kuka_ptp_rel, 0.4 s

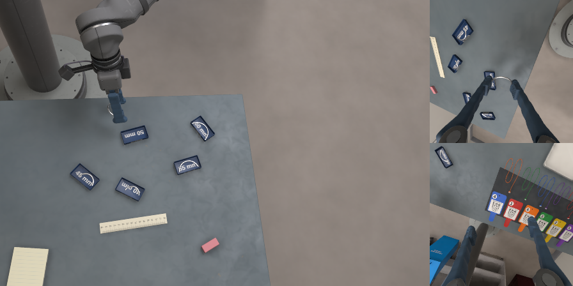R joints 83 71 -75 122 135 -122 92, 420 -341 206, 0 0 -100, 2 -100 0, 124. L joints 76 20 -90 95 88 -96 -13, 573 13 62, 30 -4 -95, -83 48 -28, 45. Camera 982 -226 1110, -18 34 -92, 60 78 17

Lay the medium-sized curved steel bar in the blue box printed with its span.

L: PTP_REL {A1 -2.30, A2 4.20, A3 -3.55, A4 5.39, A5 -22.76, A6 11.67, A7 -26.24}
L: GRIP(41.9)
